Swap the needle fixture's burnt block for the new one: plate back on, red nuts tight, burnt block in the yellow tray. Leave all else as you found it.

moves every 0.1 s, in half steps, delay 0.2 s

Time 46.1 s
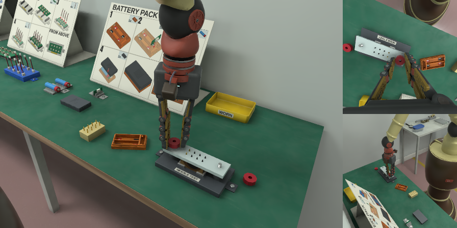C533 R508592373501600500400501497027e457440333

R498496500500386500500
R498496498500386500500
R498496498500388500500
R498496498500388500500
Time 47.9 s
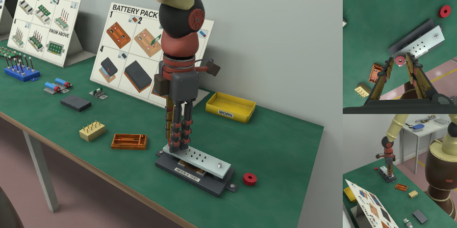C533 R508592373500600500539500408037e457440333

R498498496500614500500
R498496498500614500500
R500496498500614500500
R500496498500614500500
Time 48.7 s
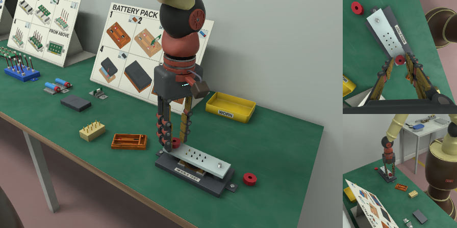C533 R508592373500600500405500469037e458440333

R500498498500612500500
R500496498500614500500
R498496498500614500500
R498496498500614500500
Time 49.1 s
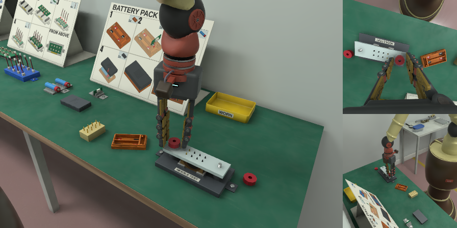C533 R508592373500600500413500549037e458440333

R498496498500614500500
R500496498500614500500
R500498498500612500500
R498498496500612500500
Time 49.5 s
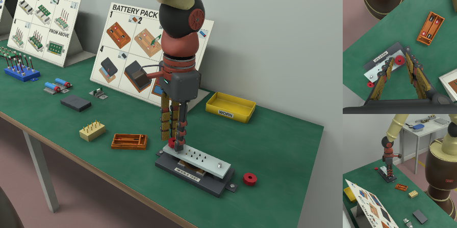C533 R508592373500600500478500598037e457440333

R498496496500614500500
R498496498500614500500
R500496498500614498500
R498496498500614498500
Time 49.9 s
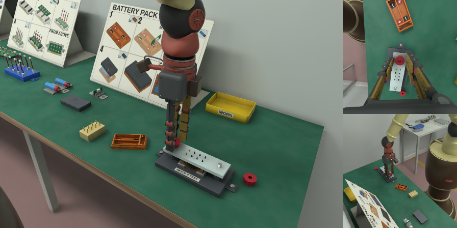C533 R508592373500600500558500582037e458440333

R498496498500614500500
R498496498502612500500
R500498498502612500487
R498498496500614500500
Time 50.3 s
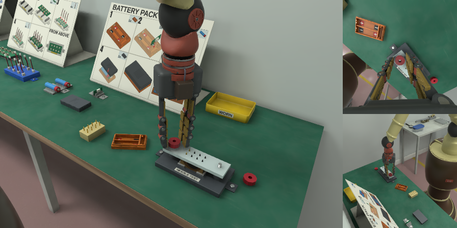C533 R508592373500600500599500512037e457440333

R500496498500606500500
R500496498500566500500
R498496498500514500500
R498496498500454500500
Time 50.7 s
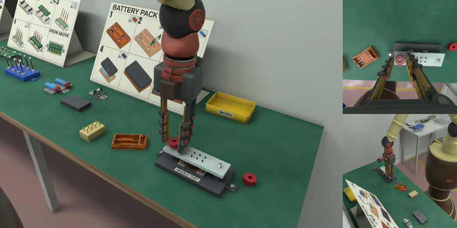C533 R508592373500600500579500439036e458440333

R498496498500410498500
R498496498500390500500
R500496498500388500500
R500496498500388500500
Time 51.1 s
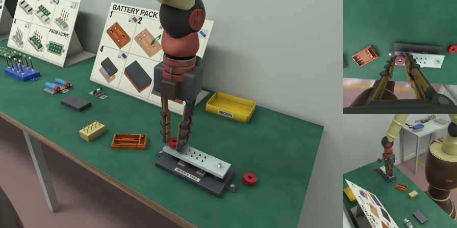C533 R508592373500600500597500475028e457440333

R500496498500386500500
R500496498500386500500
R500496498500388500500
R500496498500388500500
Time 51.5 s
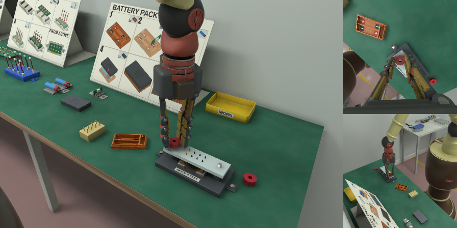C533 R508592373500600500584500555028e457440333

R500496498500386502500
R500496500500386502500
R500496500500388500500
R500496500500388500500
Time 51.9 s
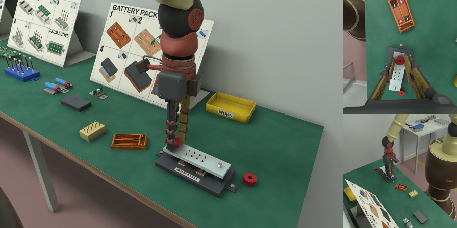C533 R508592372500600500516500599028e457440333

R500496500500386500500
R498496500500386500500
R498496500502386500500
R498496500502388500500
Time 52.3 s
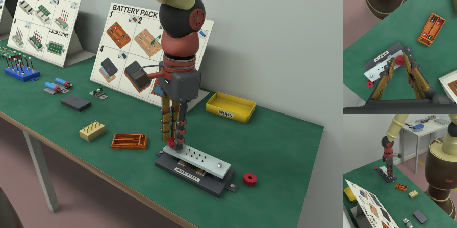C533 R508592372500600500438500579028e457440333

R498496500500388500500
R498496500500386500500
R498496500500386500500
R498496500500388500500
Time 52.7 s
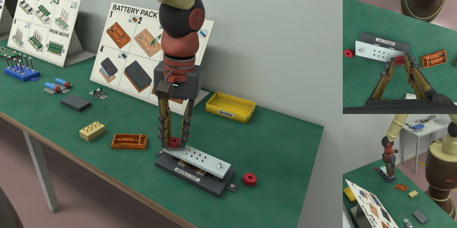C533 R508592372500600500400500508028e457440333

R498496500500388502500
R498496498500386502500
R498496498500386500500
R498496498500386500500
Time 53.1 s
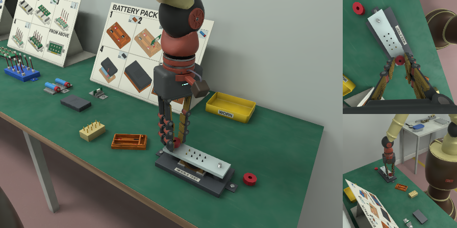C533 R508592373500600500427500432028e457440333

R498496498500386500500
R498496498500388502500
R498496498500394502510
R498496498500432500509
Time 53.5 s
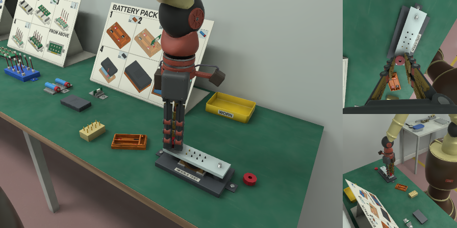C533 R508592373501600500502500400028e457440334

R498496498502472500500
hold
R500496496500500500500
hold
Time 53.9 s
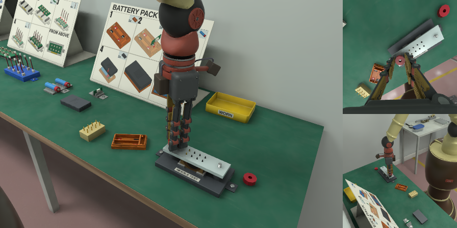C533 R508592373500600500542500409033e457440333

R498498498500500500500
hold
R498496498
hold
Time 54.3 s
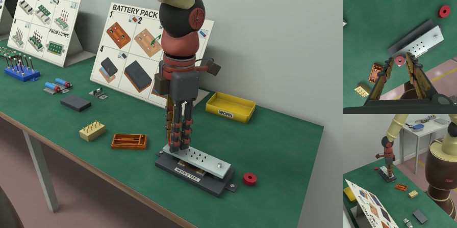C533 R508592373500600500542500409037e457440333

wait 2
R500498498500546500500
R500498498500592500500
R500496498500612500500
R498496496500614498500
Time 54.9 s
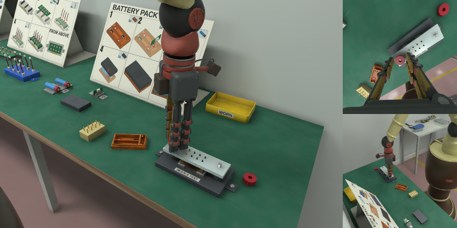C533 R508592373500600500521500402037e458440333

R498496496500614498500
R498496498500614500500
R500496498500614500500
R500498498500614500500
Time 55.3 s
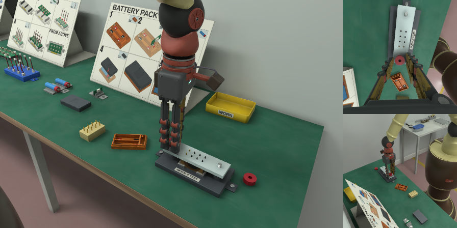C533 R508592373500600500442500419037e457440333

R498498498500612500500
R498496498500612500500
R498496498500614500500
R500496498500614498500
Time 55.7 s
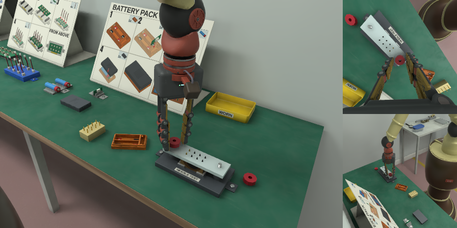C533 R508592373500600500401500488037e457440333

R500496498500614498500
R498496498500614500500
R498496496502614500500
R500498496502614500500
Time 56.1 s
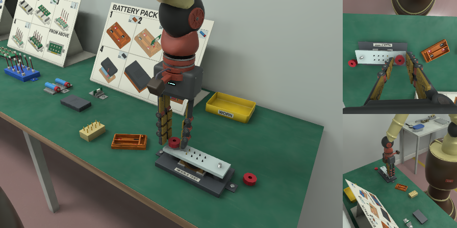C533 R508592373501600500425501566037e457440333

R498498496500612500500
R498496498500612500500
R500496500500614500500
R500496498500614500500
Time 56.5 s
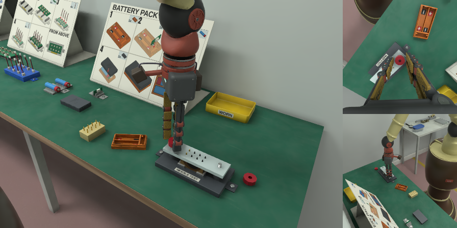C533 R508592373500600500498500600037e457440333

R498496496500614500500
R498496496500614500500
R498496498500614500500
R500498498500612498500
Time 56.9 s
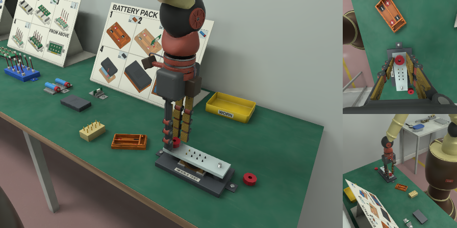C533 R508592373500600500573500568037e457440333

R498498498500612498500
R498496498502614500487
R498496498502614500500
R500496498500606500500
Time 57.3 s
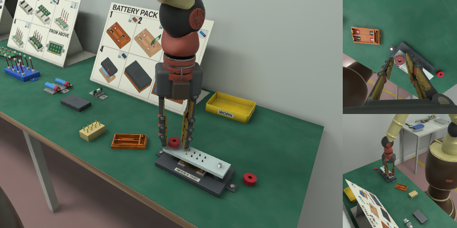C533 R508592373500600500600500492037e457440333

R498496498500564500500
R500496498500514500500
R498498496500456500500
R498498496500410500500
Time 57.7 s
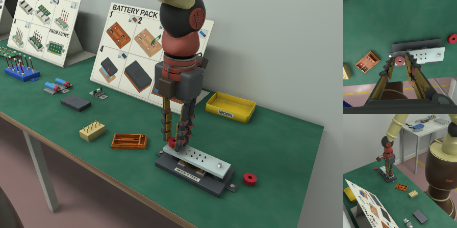C533 R508591373500600500578500437028e457440333

R498498496500390500495
R498498496500388500500
R500498496500388500500
R500498498500386500500
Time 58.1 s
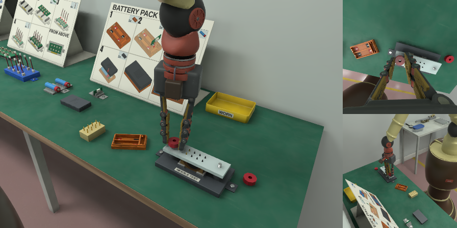C533 R508591373500600500600500495028e457440333

R500498498500386500500
R500498498500386500500
R500498498500388500500
R500498498500388500500
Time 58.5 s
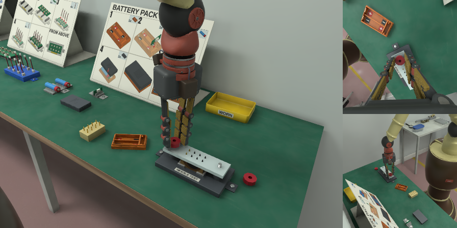C533 R508591373500600500571500571028e457440333

R500498498500386500500
R500498498500386500500
R500498500500388500500
R500498500500388500500
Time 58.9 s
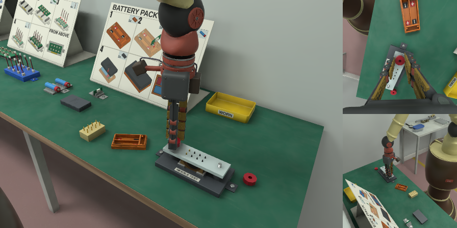C533 R508591373500600500495500600028e457440333

R500498500500386500500
R500498500500386500500
R500498500500388500500
R500498500500388500500
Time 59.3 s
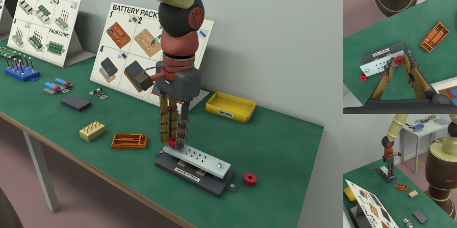C533 R508591372500600500423500564028e457440333

R500498500500386500500
R498498500500386500500
R498498500500386500500
R498498500500388500500
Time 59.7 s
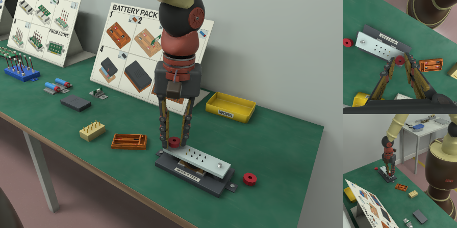C533 R508591372501600500401500487028e457440333

R498498500500388502500
R498498500500386502500
R498498500500386500500
R498496498500388500500
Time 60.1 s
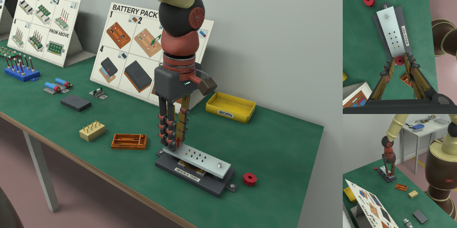C533 R508591373500600500443500418028e457440333

R498496498500388500500
R498496498500394500510
R498496498500430500509
R498498498500470500500
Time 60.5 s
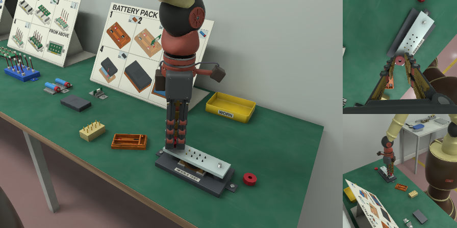C533 R508591373501600500521500402028e457440333

hold
R498496498
hold
hold
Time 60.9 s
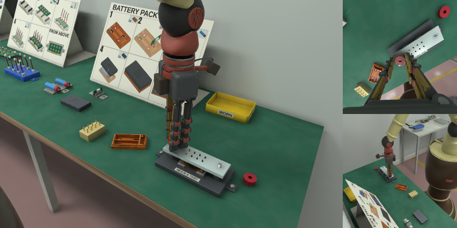C533 R508591373501600500543499410037e457440333

hold
hold
R500496498500546500500
R500496498502594500500
R498498498502612500500
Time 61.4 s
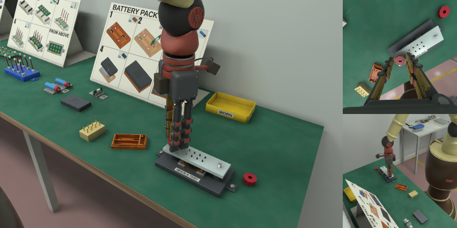C533 R508591373501600500531499405037e457440333

R498498496500614500500
R498496498500614500500
R500496498500614500500
R500496498500614500500
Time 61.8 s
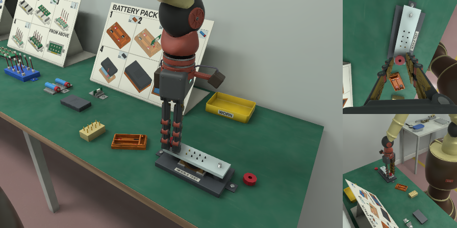C533 R508591373500600500450500413037e457440333

R500498498500614500500
R498496498500612500500
R498496496500612500500
R498496496500614500500
